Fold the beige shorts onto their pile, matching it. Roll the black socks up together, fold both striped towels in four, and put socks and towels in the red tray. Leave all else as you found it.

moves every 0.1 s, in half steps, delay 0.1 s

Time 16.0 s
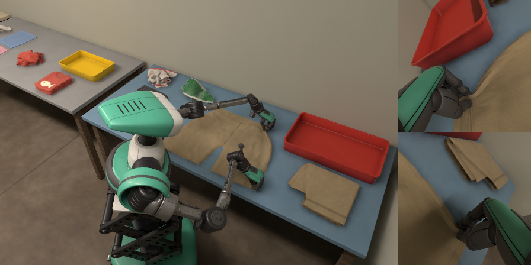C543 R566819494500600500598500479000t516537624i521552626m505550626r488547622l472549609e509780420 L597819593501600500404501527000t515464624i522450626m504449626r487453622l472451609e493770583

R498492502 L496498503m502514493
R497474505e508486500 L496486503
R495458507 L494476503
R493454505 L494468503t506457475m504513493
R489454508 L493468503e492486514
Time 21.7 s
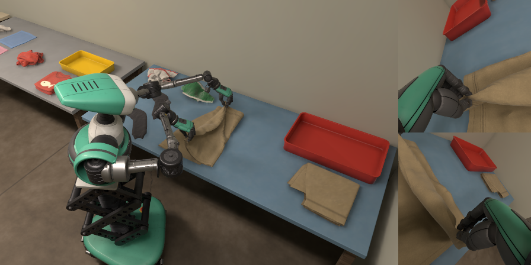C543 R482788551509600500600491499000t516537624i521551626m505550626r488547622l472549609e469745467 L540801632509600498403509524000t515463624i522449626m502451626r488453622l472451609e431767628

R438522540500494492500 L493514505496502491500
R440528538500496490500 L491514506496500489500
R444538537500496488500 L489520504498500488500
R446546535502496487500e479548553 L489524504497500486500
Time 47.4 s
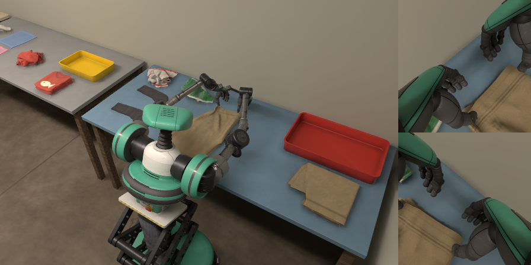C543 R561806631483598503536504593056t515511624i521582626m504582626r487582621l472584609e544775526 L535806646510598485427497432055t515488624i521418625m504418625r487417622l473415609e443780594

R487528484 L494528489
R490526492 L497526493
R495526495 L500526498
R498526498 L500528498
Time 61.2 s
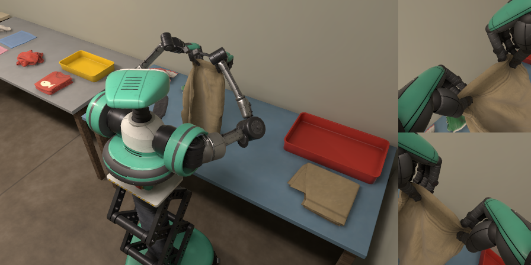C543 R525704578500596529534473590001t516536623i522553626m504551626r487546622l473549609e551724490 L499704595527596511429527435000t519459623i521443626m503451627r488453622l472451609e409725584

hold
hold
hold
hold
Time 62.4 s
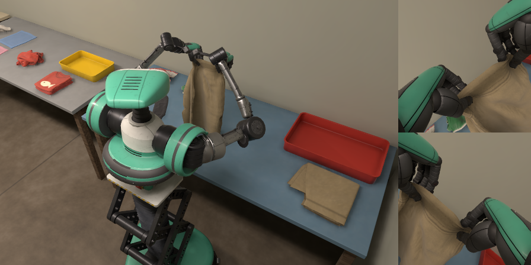C543 R525704578500596529534473590001t516536623i522553626m504551626r487546622l473549609e551724490 L499704595527596511429527435000t519459623i521443626m503451627r488453622l472451609e409725584

hold
hold
hold
hold
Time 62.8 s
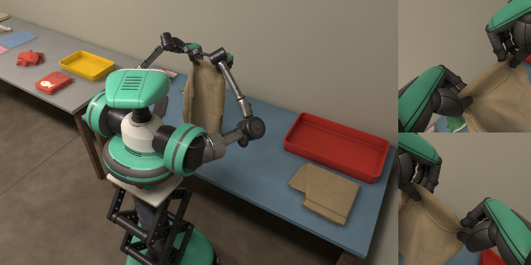C543 R525704578500596529534473590001t516536623i522553626m504551626r487546622l473549609e551723490 L499704595527596511429527435000t519459623i521443626m503451627r488453622l472451609e409725584

hold
hold
hold
hold
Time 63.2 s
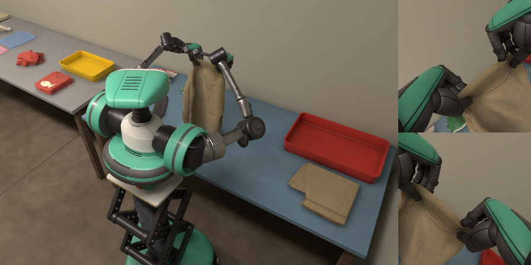C543 R525704578500596529534473590001t516536623i522553626m504551626r487546622l473549609e551723490 L499704595527596511429527435000t519459623i520443626m503451627r488453622l472451609e409725584

hold
hold
hold
hold
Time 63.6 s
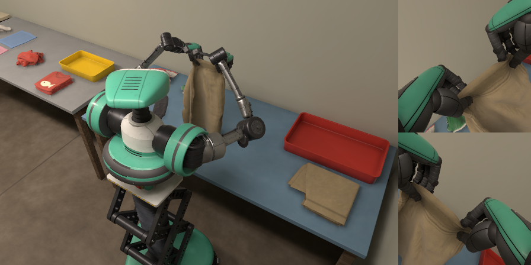C543 R525704578500596529534473590001t516536623i522553626m504551626r487546622l473549609e551723490 L499704595527596511429527435000t519459623i520443626m503451627r488453622l472451609e409725584

hold
hold
hold
hold
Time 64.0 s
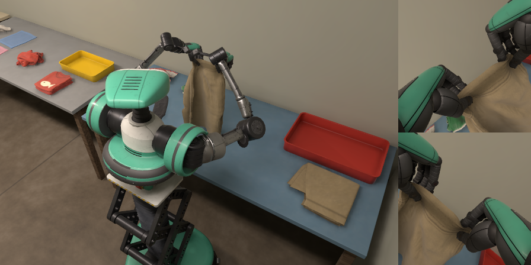C543 R525704578500596529534473590001t516536623i522553626m504551626r487546622l473549609e551723490 L499704595527596511429527435000t519459623i521443626m503451627r488453622l472451609e409725584

hold
hold
hold
hold
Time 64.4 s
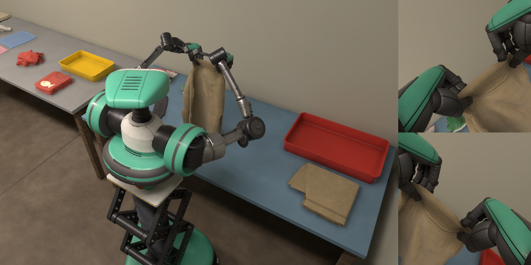C543 R525704578500596529534473590001t516536623i522553626m504551626r487546622l473549609e551723490 L499704595527596511429527435000t519459623i520443626m503451627r488453622l472451609e409725584

hold
hold
hold
hold
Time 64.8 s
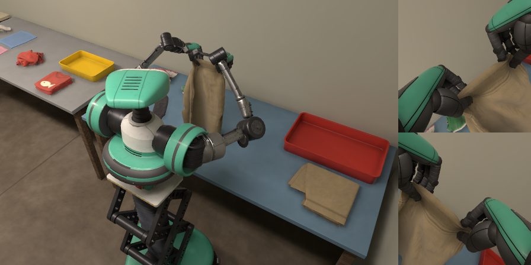C543 R525704578500596529534473590001t516536623i522553626m504551626r487546622l473549609e551723490 L499704595527596511429527435000t519459623i521443626m503451627r488453622l472451609e409725584

hold
hold
hold
hold
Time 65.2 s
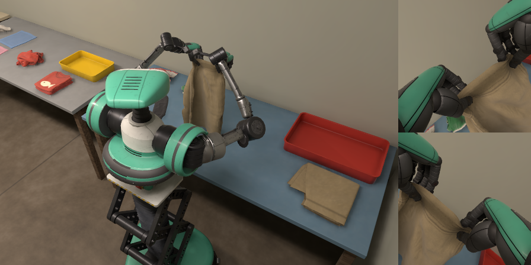C543 R525704578500596529534473590001t516536623i522553626m504551626r487546622l473549609e551723490 L499704595527596511429527435000t519459623i520443626m503451627r488453622l472451609e409725584

hold
hold
hold
hold
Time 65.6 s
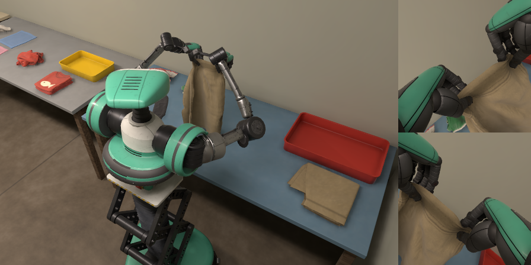C543 R525704578500596529534473590001t515536623i522553626m504551626r487546622l473549609e551723490 L499704595527596511429527435000t519459623i521443626m503451627r488453622l472451609e409725584

hold
hold
hold
hold
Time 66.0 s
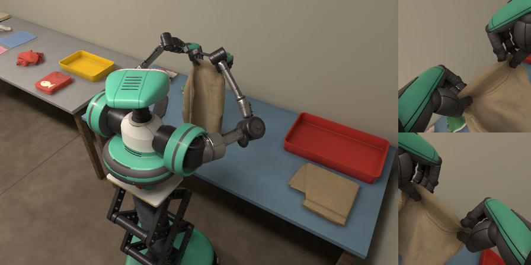C543 R525704578500596529534473590001t515536623i522553626m504551626r487546622l473549609e551723490 L499704595527596511429527435000t519459623i520443626m503451627r488453622l472451609e409725584

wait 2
R500490498 L498496498500506500500
R500486498 L498494500500512500500
R500482498 L498494500500516500500
R500482498 L498494500500518500500
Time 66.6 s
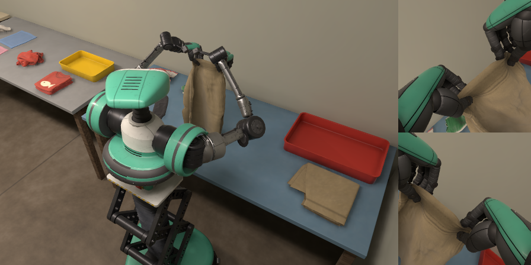C543 R525703578500596529534473590001t515536623i522553626m504551626r487546622l473549609e551723491 L499703595527596509426527439000t519459623i520443626m503451627r488453622l472451609e409725584

R500482498 L496496501500518500500
R500482498 L496494503500516500500
R500482498 L496494503500516500500
R502482498 L496494501500518500500
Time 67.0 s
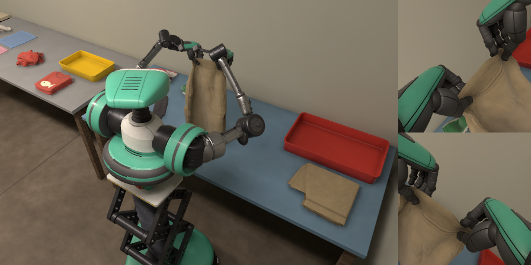C543 R525700578500596528534473590001t516536623i522553626m504551626r487546622l473549609e551721492 L499703595528596506419527448000t519459623i520442626m503451626r488453622l472451609e408726584

R502482498 L496496501500518500500
R502482498 L496496501500516500500
R502486498 L496498503500510500500
hold
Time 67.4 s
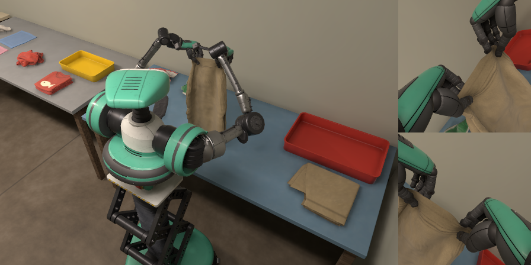C543 R525697578499596528534473590001t516536623i522553627m504551626r487546622l473549609e550719493 L499702595529596502414527457000t519458623i520442626m503452626r488453622l472451609e408727584

hold
L498498500
hold
hold
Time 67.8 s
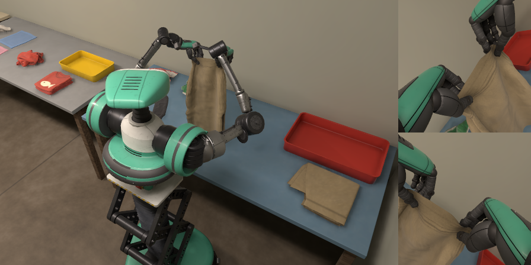C543 R525697578499596528534473590001t516536623i522553627m504551626r487546622l473549609e550719493 L499702595529596502413527458000t519458623i520442626m503452626r488453622l472451609e408727584

hold
hold
hold
hold
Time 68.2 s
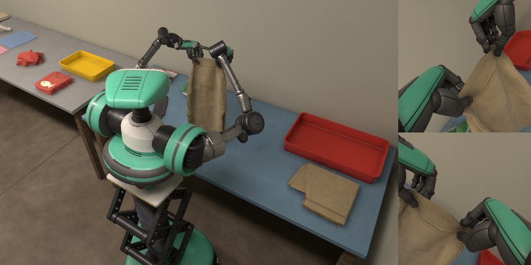C543 R525697578499596528534473590001t516536623i522553627m504551626r487546622l473549609e550719493 L499702595529596502413527458000t519458623i520442626m503452626r488453622l472451609e408727584

hold
hold
hold
hold
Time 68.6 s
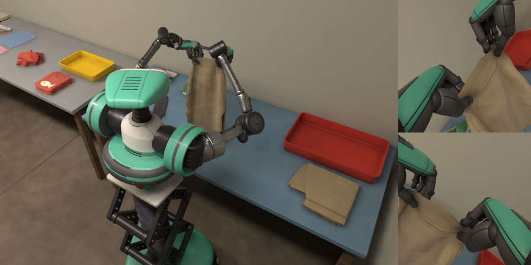C543 R525697578499596528534473590001t516536623i522553627m504551626r487546622l473549609e550719493 L499702595529596502413527458000t519458623i520442626m503452626r488453622l472451609e408727584

hold
hold
hold
hold
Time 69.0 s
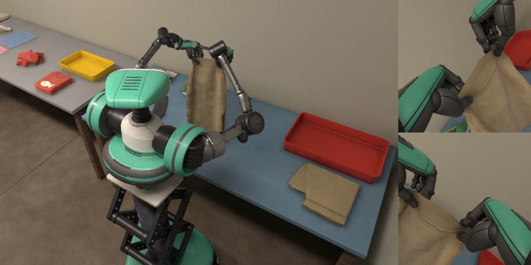C543 R525697578499596528534473590001t516536623i522553627m504551626r487546622l473549609e550719493 L499702595529596502413527458000t519458623i520442626m503452626r488453622l472451609e408727584

hold
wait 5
B499496497
B497489492
B496481487
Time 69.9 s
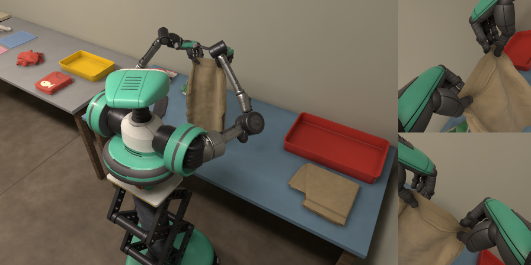C543 R525697577500596528534474590001t516536623i522553627m504551626r487546622l473549609e551719492 L499702594529596502413527459000t519458623i520442626m503452626r488453622l472451609e408727584

B494474482
B493468478
B491462473
B490457470
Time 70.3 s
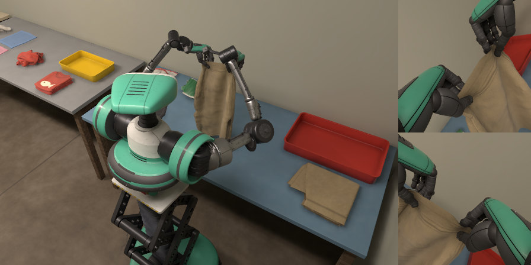C543 R539697564501596528539473588001t516536623i522553627m504551626r487546622l473549609e558718480 L514702583529596500411527463000t519458623i520442626m503452626r488453622l472451609e420727578

B488452466
B487449464
B487445461
Rt506541477 B486443459
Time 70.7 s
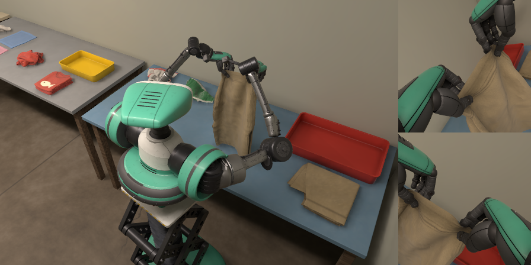C543 R560697539504596528547473584001t515536623i522553627m504551626r487546622l473549609e570718455 L537702560529596497408527472000t520458623i520442626m503452626r488453622l472451609e442727565

B485441458
Li498529487 B485441458
B485440458
Li498529486m502513492 B486441458
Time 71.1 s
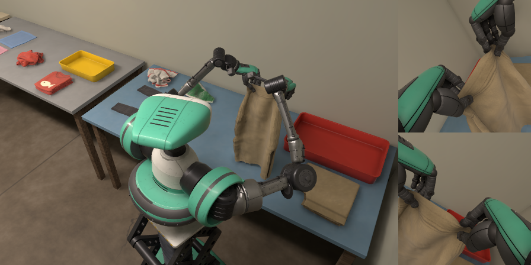C543 R583697506507596528557473578000t515537623i522553627m504551627r487546622l473549609e583719422 L562702530529596494405527483000t521458623i522442627m503453626r488453622l472451609e468727546

Li497529486 B486443460
B487446462
B487449464
B489453467
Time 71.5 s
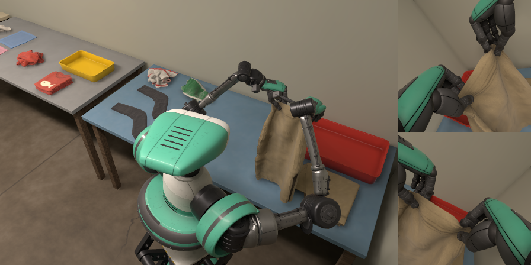C543 R601697473510596527565473571000t515537623i522553626m504551627r487546622l473549609e592719389 L583702498528596491404527493000t521458622i521442627m504453626r488453622l472451609e491727525

B490458470
B492464474
B493470478
B495476483
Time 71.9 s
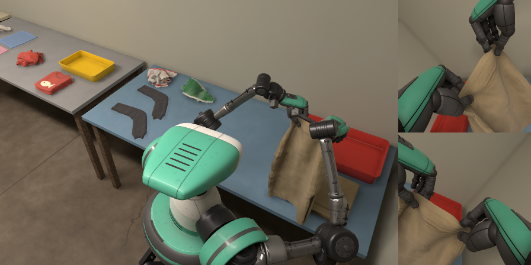C543 R611697447512596526571473566000t514537623i522553626m504551627r487546622l473549609e596719363 L595702474527596489404527501000t522458622i521442627m504454626r488453622l472451609e507727507

B496483488
B498490493
hold
hold
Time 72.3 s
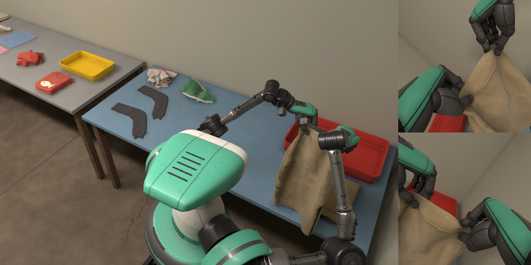C543 R615697437513596526573473563000t514537623i522553626m504551627r487546622l473549609e597719351 L600702464527596488404527504000t522457622i521442627m504454626r488453622l472451609e514727499

hold
hold
hold
hold
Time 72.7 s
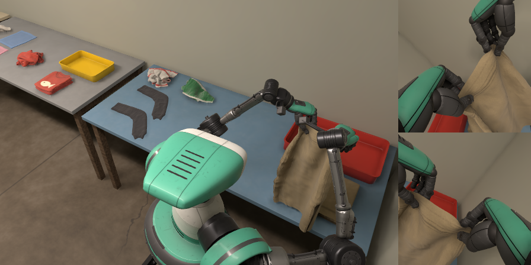C543 R614697438513596525572473564000t514537623i522553626m504551627r487546622l473549609e597719351 L599702466527596488404527504000t522457622i521442627m504454626r488453622l472451609e514727499

hold
hold
hold
R498500500 L498500500500500500500
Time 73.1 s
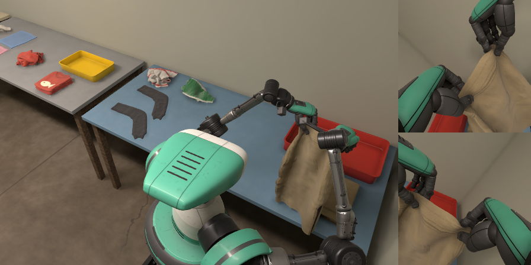C543 R614697438513596525573473563000t514537623i522553626m504551627r487546622l473549609e597719351 L599702465527596488404527504000t522457622i521442627m504454626r488453622l472451609e514727499

R506500497500496500500 L503498495500496500500
R519498492500490500500 L510498486500490500500
R530496488500486500500 L514498479500486500500
R534498485500484500500 L518500474502484500500
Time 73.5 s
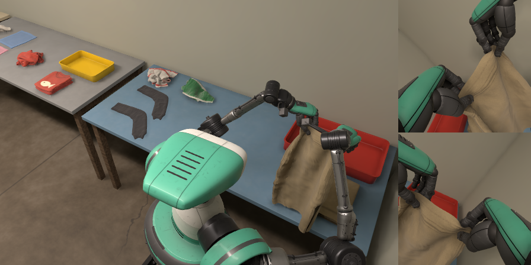C543 R616697438512596526570473567000t514537623i522553626m504551627r487546622l473549609e597719351 L601702464527596489404527500000t522457622i521442627m504454626r488453622l472451609e515726498

R534500487500482500500 L518500474502482500500
R532500488500482500500 L516500475500482500500
R533500490502482500500 L516500475500482500500
R532498488502482500500 L518498476500482500500
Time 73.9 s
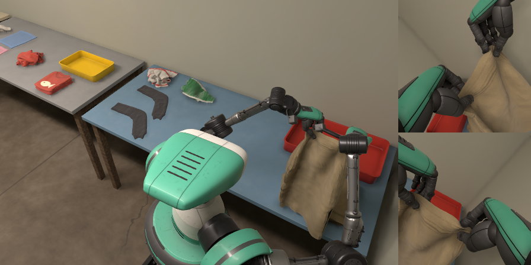C543 R623697435509596527561474575000t515537623i522553626m504551627r487546622l473549609e597720348 L604703459528596492405527488000t521457622i521442627m504453626r488453622l472451609e519725496

R532498488500482500500 L518498476500482502500
R532498488500482500500 L518498476500484502500
R533498490500482500500 L516500475502484500500
R533500490500482500500 L516500477502482500500
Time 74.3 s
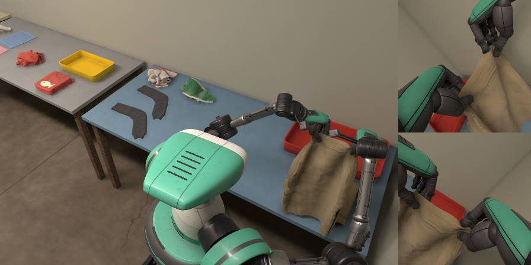C543 R630697433505596528551473582000t515537623i522553626m504551627r487546622l473549609e597720347 L608703455528596496406526477000t521457622i521442627m504453626r488453622l472451609e524722492

R533500490500484500500 L516500477500482500500
R533498490500484500500 L518500476500482500500
R533498490500482500500 L518500476500482500500
R532498488500482500500 L518498476502482500500
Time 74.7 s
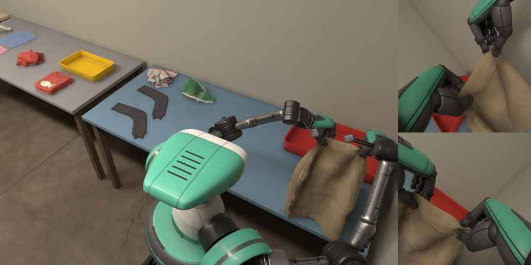C543 R636697431502596528541474587000t515537623i522553626m504551627r487546622l473549609e597719347 L612703450529596500410527465000t521457622i521442627m504453626r488453622l472451609e528720487

R526500489500486500500 L512498479502486500500
R515498493 L506500489
hold
hold
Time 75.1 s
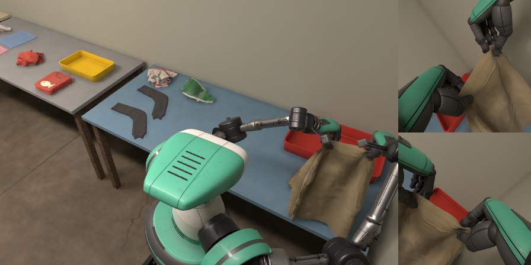C543 R641698430499596528534474590000t516537624i522553626m504551627r487546622l473549609e597717348 L615703447529596503413527459000t521457622i521442627m504453626r488453622l472451609e532717483

hold
R500498500500500500500
R499500494 L495500497
R488500478 L484500481e500494500
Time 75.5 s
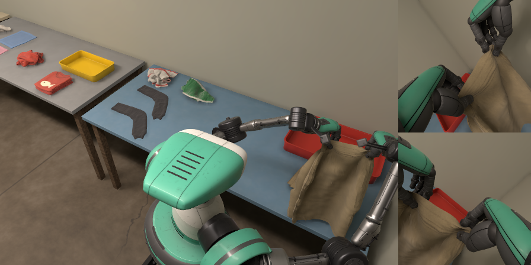C543 R641698430499596528534473590000t516537623i522553626m504551627r487546622l473549609e597717348 L614703447529596503413527459000t521457622i521442627m504453626r488453622l472451609e532717483

R474500462 L473500464e498486502
R469498453 L467500457e497480505
R471502455 L467504457e500486502
R474504462 L471506463
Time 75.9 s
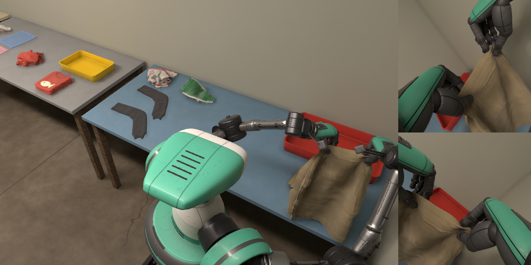C543 R636698423500596529534473590000t516537623i522553626m504551627r487546622l473549609e597720343 L610703440529596503413528459000t521457622i521442627m504453626r488453622l472451609e532715483

R480508469 L476510470498500502500
R485508474 L481508477e502496498
R486510478 L484512483e497494505
R489512484 L488514488e494492509
